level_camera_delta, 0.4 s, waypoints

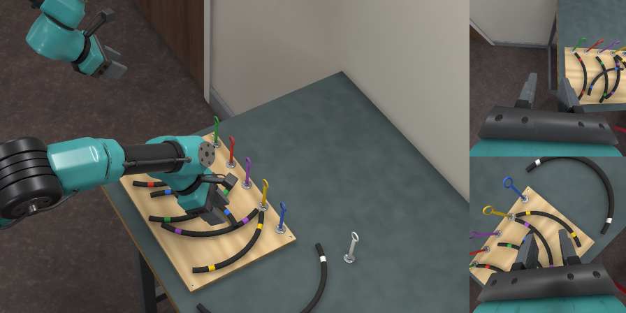R 6 1380 985, 56 82 -10, -17 0 -99, 38. L -240 1283 1327, 65 70 28, 39 0 -92, 38. Camera 2328, 2 77 64, 100 -3 0

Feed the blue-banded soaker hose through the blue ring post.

R456555629503528512500 L500500500500500500500
